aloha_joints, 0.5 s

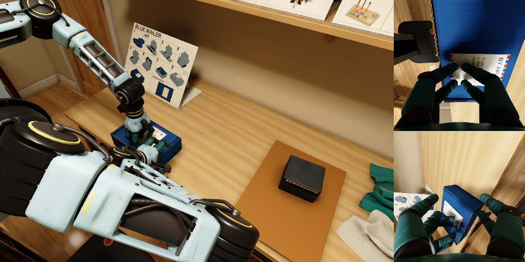R joints 39 59 -96 139 -11 -73 -97, 360 -134 138, 70 13 -71, -68 -21 -71, 73, tips 18 -45 131, 19 45 131, -19 44 132, -19 -44 131. L joints 93 6 -127 91 -88 53 82, 403 2 93, 0 0 -100, 100 -4 0, 5, tips 18 11 131, 19 -10 131, -19 -10 131, -19 10 131. Torso joints 811. Base. Camera 50 -493 743, 57 40 -72, 58 -81 2
[1.622, 0.101, -2.221, 1.596, -1.534, 0.924, 1.424, 0.04, 0.018, 0.011, 0.131, 0.019, -0.010, 0.131, -0.019, -0.010, 0.131, -0.019, 0.010, 0.131, 0.686, 1.031, -1.677, 2.431, -0.200, -1.281, -1.700, 0.65, 0.018, -0.045, 0.131, 0.019, 0.045, 0.131, -0.019, 0.044, 0.132, -0.019, -0.044, 0.131, 0.811, 0.000, 0.000, 0.000]

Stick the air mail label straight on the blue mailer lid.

[1.594, 0.069, -2.217, 1.551, -1.534, 0.925, 1.420, 0.04, 0.019, 0.010, 0.131, 0.019, -0.010, 0.131, -0.019, -0.011, 0.131, -0.019, 0.010, 0.131, 0.687, 1.031, -1.676, 2.430, -0.198, -1.279, -1.700, 0.65, 0.018, -0.045, 0.131, 0.019, 0.045, 0.131, -0.019, 0.044, 0.131, -0.019, -0.045, 0.131, 0.811, 0.000, 0.000, 0.000]
